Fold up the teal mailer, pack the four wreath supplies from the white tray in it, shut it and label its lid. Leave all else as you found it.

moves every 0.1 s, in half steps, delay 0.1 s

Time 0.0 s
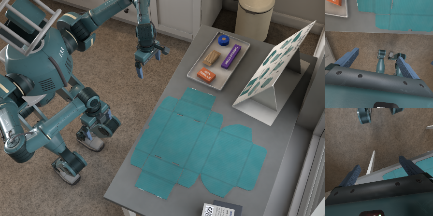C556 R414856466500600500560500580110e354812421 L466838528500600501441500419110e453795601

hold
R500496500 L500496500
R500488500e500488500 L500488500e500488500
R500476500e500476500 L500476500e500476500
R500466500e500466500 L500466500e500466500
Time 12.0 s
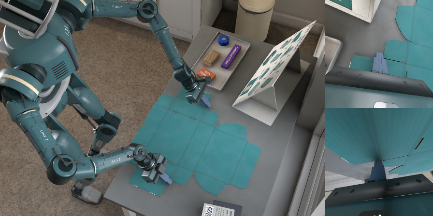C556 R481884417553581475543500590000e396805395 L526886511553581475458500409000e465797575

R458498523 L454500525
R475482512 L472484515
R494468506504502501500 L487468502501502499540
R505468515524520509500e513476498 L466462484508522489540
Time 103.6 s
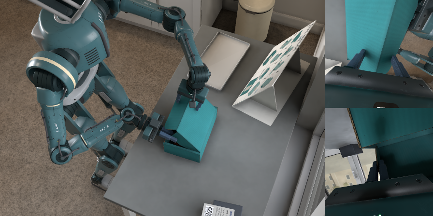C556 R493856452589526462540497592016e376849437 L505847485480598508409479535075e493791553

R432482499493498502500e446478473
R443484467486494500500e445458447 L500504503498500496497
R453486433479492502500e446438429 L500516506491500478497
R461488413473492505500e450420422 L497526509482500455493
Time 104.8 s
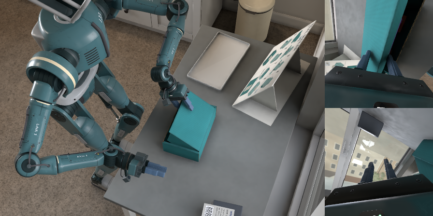C556 R486853404596508475510577563030e364819409 L503858486548586481420551531046e497795568

R559546424437480511500e565512493 L500502500
R562556429437480511500e587498487
R561556434438480510500e600496491
R560552438442480508500e603502502
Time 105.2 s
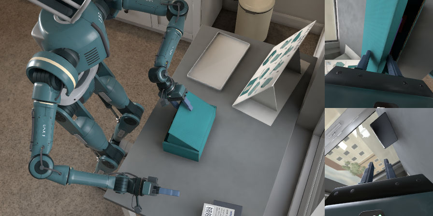C556 R499863387599506486497598520030e381820407 L503858486548586481420552531046e497795568

R542536460461486506500
R518516484483494503500
hold
hold
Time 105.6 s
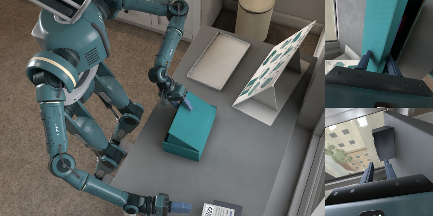C556 R505867382599507492493600501030e392821408 L503858486548586481420552531046e497795568

hold
hold
L496514504497500492500
L492526509494500483500
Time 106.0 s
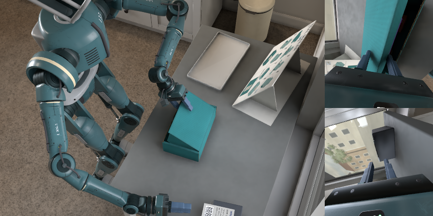C556 R505867382599507491493600501030e392821408 L503859487552583480423556530046e497796568

L492530509492500479500
L494526506495500485504
L492520506509500520500
L487512507522500555515
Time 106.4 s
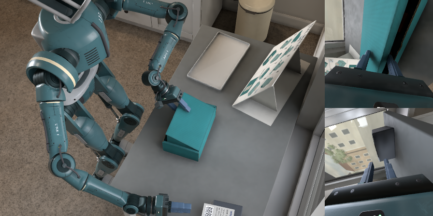C556 R505867382599507491493600501030e391821408 L501864488553582479424557530051e496799568

L483508506522500560500
L477512506517500549500
L482518505512500531500
L492522503507500518500
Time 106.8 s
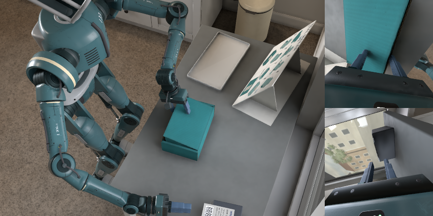C556 R505867382599507491493600501030e392821408 L497866489522597491409523535063e496799567

L496524502
L497524500
L497528500501500501500
L500528500
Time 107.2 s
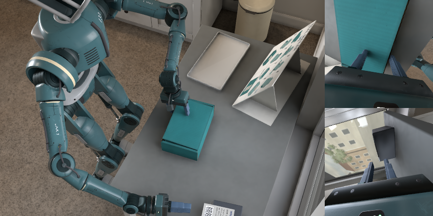C556 R505867382599507491493600501030e392821408 L497870490518598493408519535063e495801567

L500510500
hold
hold
R527502492499498501500 L500480500e504482501
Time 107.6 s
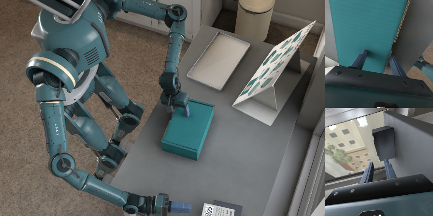C556 R505867382599507491493600501030e392821408 L497871490519598493409520535063e495801567

R551506485 L503456500500496503460
R558504486 L525450499492478506460
R549506489501502501482 L547464500487456510460
R539504491 L558472500483446512460
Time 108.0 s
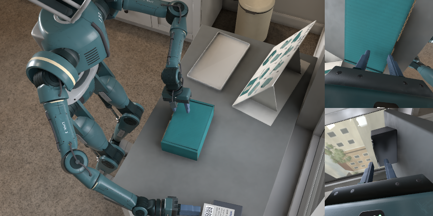C556 R517868379599507492493600501025e405822412 L503861490515598490402516513036e497798569

R528504491500500500471 L559476499482444513460
R514500494 L559476499482442513500
L561474497483442512500
L561476497483444512500e503492511
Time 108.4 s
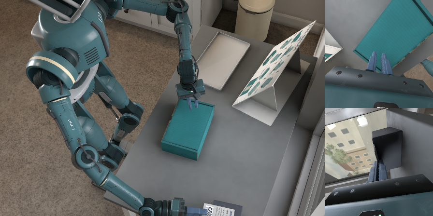C556 R519866378600505492495600501000e411822415 L516856490511598483405506469000e497798572

R500512500 L558478497483448512500
R493496502 L538486498489466506500
R485476505
R470454508
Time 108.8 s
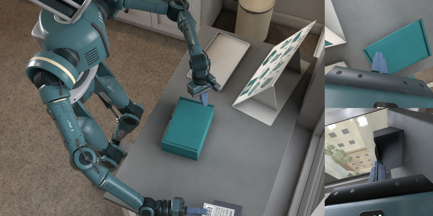C556 R517863378599507492493600501000e406820411 L523854489511597479413499450000e497797574

R462442508499500501500 L499498501
R458446512
R449452515
R434462517
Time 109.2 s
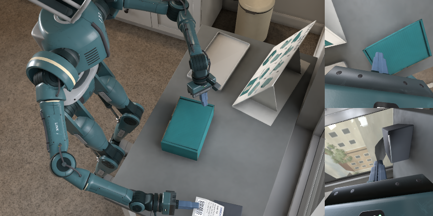C556 R507852381599508492492600501000e390814404 L523854489512597479413500450000e497797574

R423472523
R421478530e416476492
R430480538499500499500
R460488567
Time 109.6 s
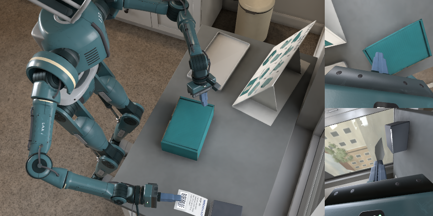C556 R492848387599508491492600501000e372808402 L523854489512597479413500450000e497797574

R491494599500502500500
R505500616501504501500e489534517
R507500617500504503500e503530514
R507500614499504501500e514530511
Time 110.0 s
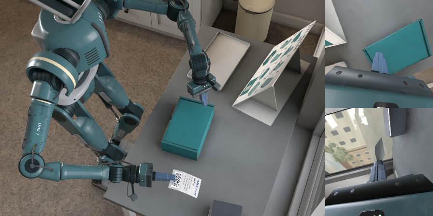C556 R491848410599509489491600502000e368813405 L523853490512597479413500450000e497797574

R505502613499504501500e523534514
R505502613500504503500e527540518
R505500613500504503500e533550526
R505504613e537558533
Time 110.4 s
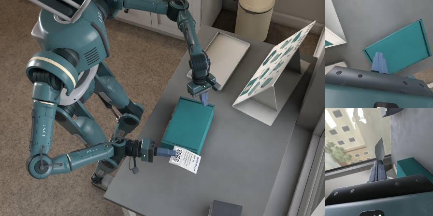C556 R493849438598512486489599502000e374822409 L523854489512597479413500450000e497797574

R507506612500502503500e540562542
R507512612500504503500e542568554
R507518612501506501500e542570566
R505524610501504501500
